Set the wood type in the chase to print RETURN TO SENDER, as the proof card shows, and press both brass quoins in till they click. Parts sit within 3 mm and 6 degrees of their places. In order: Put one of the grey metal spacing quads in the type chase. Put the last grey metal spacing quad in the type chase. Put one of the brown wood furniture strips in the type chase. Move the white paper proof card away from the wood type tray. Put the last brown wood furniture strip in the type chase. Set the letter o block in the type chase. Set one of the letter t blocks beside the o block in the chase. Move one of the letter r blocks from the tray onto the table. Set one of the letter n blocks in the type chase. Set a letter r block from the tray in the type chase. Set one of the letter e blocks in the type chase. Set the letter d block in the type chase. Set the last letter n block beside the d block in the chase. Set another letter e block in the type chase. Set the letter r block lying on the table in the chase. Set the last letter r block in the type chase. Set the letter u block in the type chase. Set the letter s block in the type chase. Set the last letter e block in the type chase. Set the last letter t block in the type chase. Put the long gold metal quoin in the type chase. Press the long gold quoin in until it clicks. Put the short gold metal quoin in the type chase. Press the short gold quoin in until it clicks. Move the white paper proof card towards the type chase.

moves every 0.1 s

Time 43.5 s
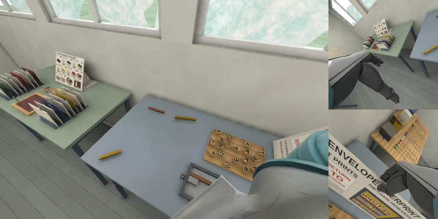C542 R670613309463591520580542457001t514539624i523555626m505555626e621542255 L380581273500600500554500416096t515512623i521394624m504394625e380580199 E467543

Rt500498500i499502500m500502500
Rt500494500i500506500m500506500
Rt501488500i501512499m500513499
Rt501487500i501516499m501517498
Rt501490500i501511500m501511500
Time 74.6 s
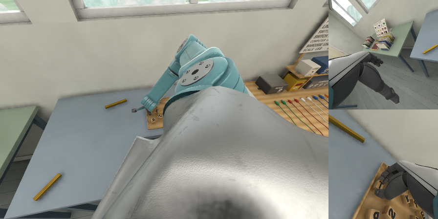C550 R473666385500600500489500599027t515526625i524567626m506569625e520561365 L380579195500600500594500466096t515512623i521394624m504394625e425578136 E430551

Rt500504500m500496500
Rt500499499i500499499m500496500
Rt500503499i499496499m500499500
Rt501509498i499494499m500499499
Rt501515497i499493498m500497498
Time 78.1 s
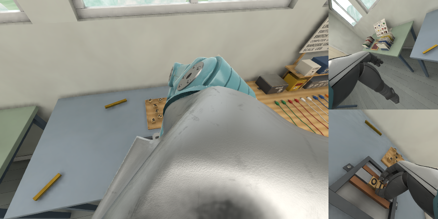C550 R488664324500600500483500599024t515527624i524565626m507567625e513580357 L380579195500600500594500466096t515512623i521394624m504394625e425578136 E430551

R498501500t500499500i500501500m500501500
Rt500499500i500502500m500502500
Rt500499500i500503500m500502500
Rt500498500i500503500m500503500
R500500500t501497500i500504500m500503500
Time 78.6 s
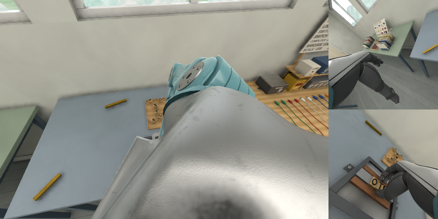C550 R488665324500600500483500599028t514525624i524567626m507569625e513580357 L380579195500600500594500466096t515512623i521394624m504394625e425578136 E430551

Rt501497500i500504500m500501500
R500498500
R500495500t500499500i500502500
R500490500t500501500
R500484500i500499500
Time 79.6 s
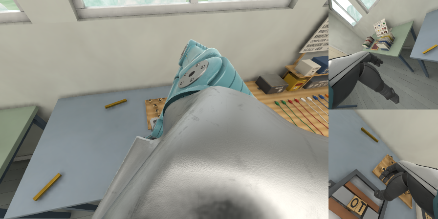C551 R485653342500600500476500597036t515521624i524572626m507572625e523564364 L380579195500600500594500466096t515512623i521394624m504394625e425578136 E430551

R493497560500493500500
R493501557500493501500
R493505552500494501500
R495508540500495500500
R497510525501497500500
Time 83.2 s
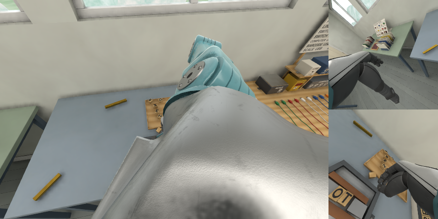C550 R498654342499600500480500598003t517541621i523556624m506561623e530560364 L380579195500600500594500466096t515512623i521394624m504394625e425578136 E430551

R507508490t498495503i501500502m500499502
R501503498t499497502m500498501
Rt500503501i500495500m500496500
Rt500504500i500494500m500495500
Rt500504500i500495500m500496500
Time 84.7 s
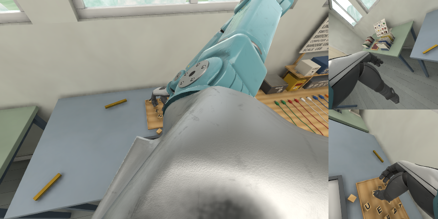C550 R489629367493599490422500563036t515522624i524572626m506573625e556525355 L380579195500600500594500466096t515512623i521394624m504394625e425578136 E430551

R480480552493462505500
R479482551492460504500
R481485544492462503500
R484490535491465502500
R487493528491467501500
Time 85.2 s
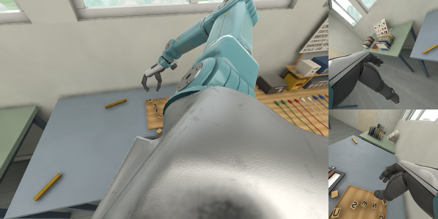C550 R480621389500596473400500499036t515522624i524572626m506573625e545532362 L380579195500600500594500466096t515512623i521394624m504394625e425578136 E430551

R490498518491468499500
R493501510491469497500
R495506499491469496500
R500514477489467494500
R505522457488467491500
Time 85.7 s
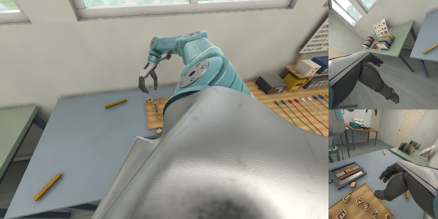C551 R478623388521591463414499449036t515522624i524572626m506573625e522557366 L380579195500600500594500466096t515512623i521394624m504394625e425578136 E430551

R510529447490473491500e489511498
R513533444492481492500
R514538446493488493500
R513543450494493494500
R510548459496496496500
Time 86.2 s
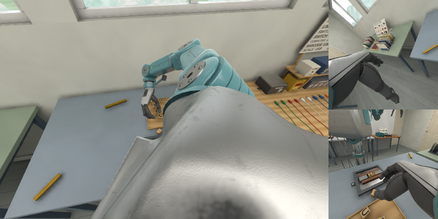C550 R486644359546580461435500424036t515522624i524572626m506573625e520563364 L380579195500600500594500466096t515512623i521394624m504394625e425578136 E430551

R507549469497498497500
R505540482498499498500
R502528493
R501514499
hold
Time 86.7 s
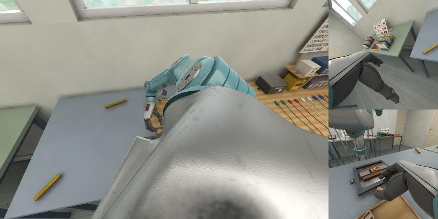C551 R488659352549577460437500423036t515522624i524572626m506573625e515575359 L380579195500600500594500466096t515512623i521394624m504394625e425578136 E430551

R500500500
hold
hold
R500507501
R500518501
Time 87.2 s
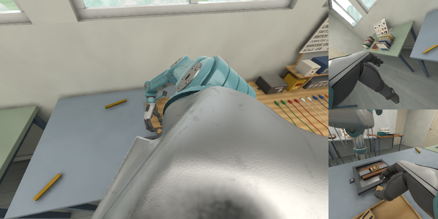C550 R488661353549578460437500423036t515522624i524572626m506573625e514576359 L380579195500600500594500466096t515512623i521394624m504394625e425578136 E430551

R500523500
R500521499
R500514499
R500507500
hold
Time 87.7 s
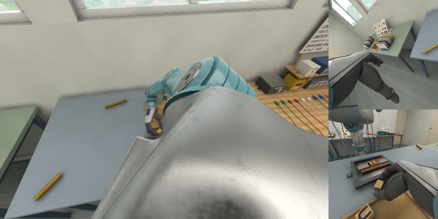C550 R488669352549578460436500423035t515522624i524571625m506573625e507584354 L380579195500600500594500466096t515512623i521394624m504394625e425578136 E430551

R500502500
R500501500t500501500i500499500
Rt500505500i500495500m500495500
hold
Rt500505500i500495500m500495500
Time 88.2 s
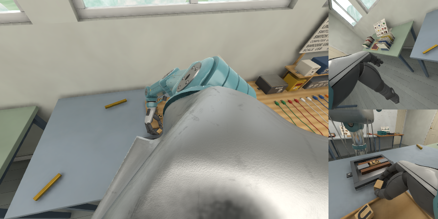C550 R488669352549578460437500423027t515526624i524567625m506568625e506584353 L380579195500600500594500466096t515512623i521394624m504394625e425578136 E430551

Rt500504500i500495500m500495500
Rt500499500i500499500m500495500
Rt500501500i500499500m500500499
Rt500507498i499497499m500499499
Rt501513497i499494499m500498499
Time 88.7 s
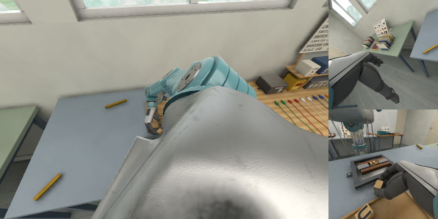C550 R488669352549578460437500423025t515526625i524566626m506566625e506584353 L380579195500600500594500466096t515512623i521394624m504394625e425578136 E430551

Rt501515496i499493498m500495498
Rt501513497
Ri499492498m500494498
hold
hold
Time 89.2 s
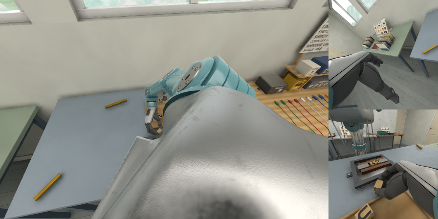C550 R488669352549578460437500423023t515528624i524565626m507566625e506584353 L380579195500600500594500466096t515512623i521394624m504394625e425578136 E430551

R499495500
R499490500
R497484500502500502500
R494481500505501506500
R489480501510505512500
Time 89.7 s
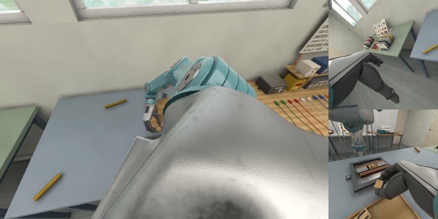C551 R485663353544583464436501423023t515528624i524565626m507566625e514577359 L380579195500600500594500466096t515512623i521394624m504394625e425578136 E430551

R483483501516510518500
R476488501523514523500
R471493500528516527500
R476497500524513522500
R485499500516508513500
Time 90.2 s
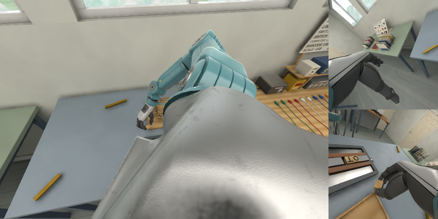C550 R472659354504600496420501440023t515528624i524565626m507566625e532557364 L380579195500600500594500466096t515512623i521394624m504394625e425578136 E430551

R489501501511505508500
R491501500509504507500
R492501500509504507500t502513497
R492501499509504506500
R491501499509504506500
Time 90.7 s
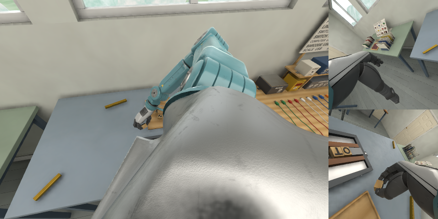C550 R467659355492599514416501446023t515528624i524565626m507566625e534555364 L380579195500600500594500466096t515512623i521394624m504394625e425578136 E430551

R489501499509505507500
R489501498510505507500e490498503
R488501498513505507500e485498504
R486502501515506508500e486504502
R488504501515506507500e489510500
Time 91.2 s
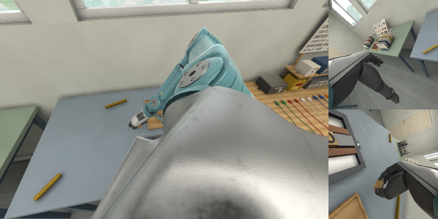C550 R460660355482592536411500455023t515528624i524565626m507566625e529556365 L380579195500600500594500466096t515512623i521394624m504394625e425578136 E430551

R489505499515506506500e491516498
R487504499515506507500e491519497
R488506500514506506500e489522495
R489509500512505505500e487522494
R494515500507503503500
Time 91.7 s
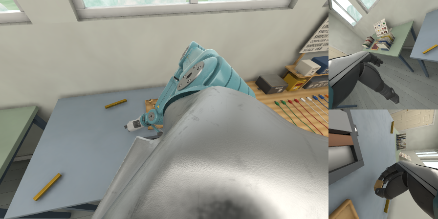C550 R454662356478579557407500464023t515528624i524565626m507566625e524565363 L380579195500600500594500466096t515512623i521394624m504394625e425578136 E430551

R499518499
R500514500
R500508500t502508498i499495499m499497499
Rt500501500i500499500m500499500
Rt500499500i500501500m500501500
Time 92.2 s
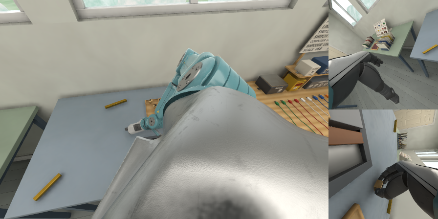C550 R454668356477578559407500464025t516526624i524566626m506566625e521570361 L380579195500600500594500466096t515512623i521394624m504394625e425578136 E430551

Rt500499500i500501500m500502500
Rt500498500i500502500m500503500
Rt500498500i500503500m500503500
Rt500495500i500507500m500505500
hold
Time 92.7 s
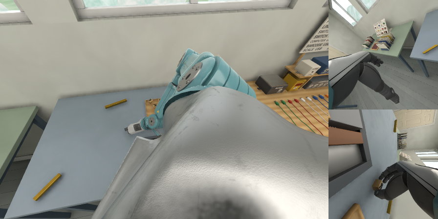C550 R454668356477578559407500464032t515524624i524570626m506571625e521570361 L380579195500600500594500466096t515512623i521394624m504394625e425578136 E430551

Ri500503499
hold
hold
hold
R500495500
R500488500
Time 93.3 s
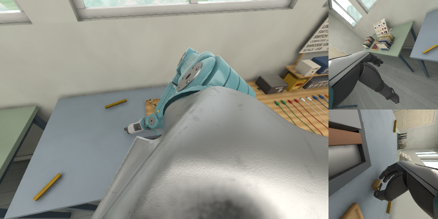C551 R454667356478578559407500464038t515521624i524573625m506573625e522570362 L380579195500600500594500466096t515512623i521394624m504394625e425578136 E430551

R499480500
R500475501499502500500t500501500i500501500
R502477506497514499500i500499500m500499500
R505482512495527499500
R508487516493537499500
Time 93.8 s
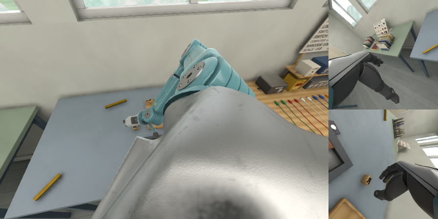C550 R456656359494581558400499490036t515521624i524572625m506572625e524564364 L380579195500600500594500466096t515512623i521394624m504394625e425578136 E430551

R510491518491542500500e491501501
R510494520491544501500e489502501
R510495521491545503500e490503500
R511495522492545504500e491502500
R512496522493545505500
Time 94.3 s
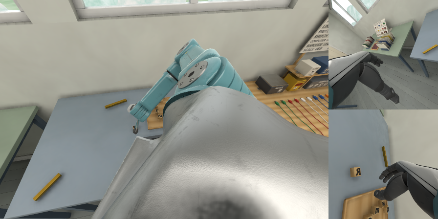C550 R463653369528590533424500565036t515521624i524572625m506572625e520564364 L380579195500600500594500466096t515512623i521394624m504394625e425578136 E430551

R512497522494545507500
R513498522495545508500
R513498521497544508500
R514499521498544508500
R514500521500545509500
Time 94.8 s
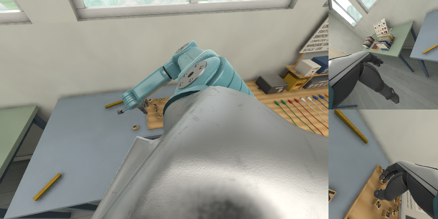C550 R470652379528596501497500600036t515521624i524572625m506572625e518565364 L380579195500600500594500466096t515512623i521394624m504394625e425578136 E430551

R515500521501545509500
R515500520503544509500e495500500
R515501520504544508500
R515502519505544508500
R515504518506544507500
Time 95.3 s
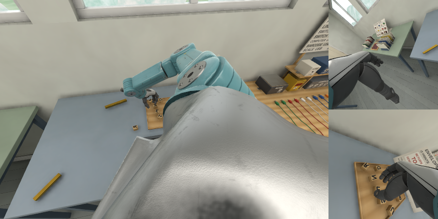C550 R477653389508599492571500571036t515521624i524572625m506572625e516566363 L380579195500600500594500466096t515512623i521394624m504394625e425578136 E430551

R514504518507542505500
R512506515507538503500
R509507511506528502500
R505508507504517501500
R503505504502508501500
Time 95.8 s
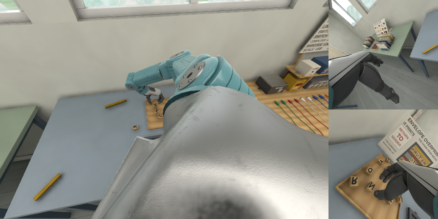C550 R482657396500600499597500525036t515521624i524572625m506572625e512571361 L380579195500600500594500466096t515512623i521394624m504394625e425578136 E430551

R501502501501502500500
hold
hold
hold
R499511504
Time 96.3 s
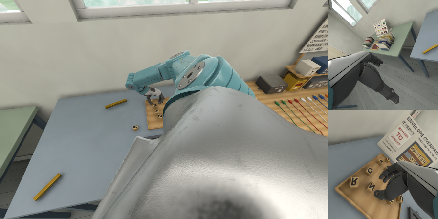C550 R482657396500600500597500525036t515521624i524572625m506572625e512572361 L380579195500600500594500466096t515512623i521394624m504394625e425578136 E430551

R498522507
R498524505
R499518503t500503500i500498500m500498500
R500510502t500505500i500496500m500496500
Rt500505500m500496500
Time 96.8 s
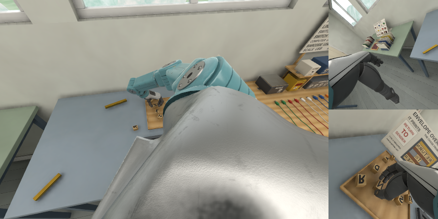C550 R481666398500600500597500525030t515525624i524570625m506570625e505578357 L380579195500600500594500466096t515512623i521394624m504394625e425578136 E430551

R499500501t500505500i500496500m500496500
Rt500504500i500496500m500496500
Rt499500500i500496500m500495500
Rt500503499i499500500m500499500
Rt500509498i499498500m500498499
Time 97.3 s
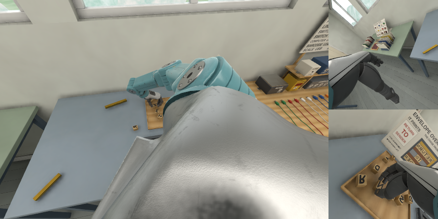C550 R481666399500600500597500525025t515526625i524567625m506567626e505578357 L380579195500600500594500466096t515512623i521394624m504394625e425578136 E430551

Rt501515496i499497499m500497498
Ri499495498m500495497
R500498500t501513497i499493498m500493498
R500494500
R500488500
